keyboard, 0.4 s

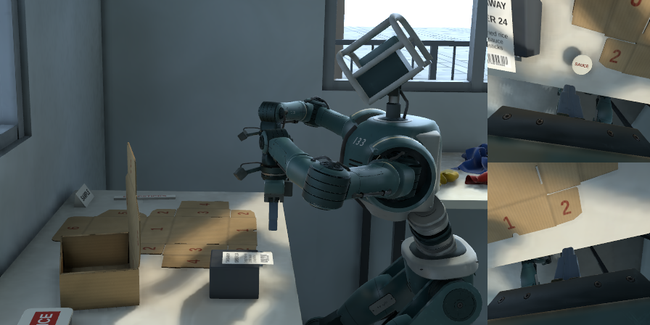R 84 557 2188, -1 100 0, 2 0 100, 0. L 79 560 1759, 0 100 0, 3 0 100, 0. Base. Camera 668, 0 22 97, 100 -1 0

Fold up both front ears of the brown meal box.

B 51 -49 0.4
